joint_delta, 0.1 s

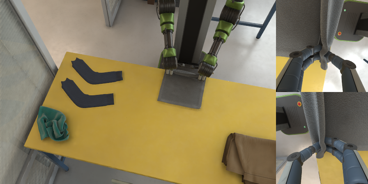R joints -16 16 57 12 -115 17, 435 -95 832, -7 0 -100, 100 -1 -7, 4, tips 0 -9 143, 12 12 145, -12 12 145. L joints -14 16 57 11 -115 15, 436 110 832, -7 0 -100, -100 0 7, 2, tips 0 10 144, 12 -9 146, -12 -9 146. Torso joints 797. Base. Camera 1405 -36 2328, -45 -14 -88, -23 97 -3

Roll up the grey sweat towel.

R500501497500502500527t500483503i500512502m500512502 L499502495500502500528t500515501i500485500m500485500 B500500500
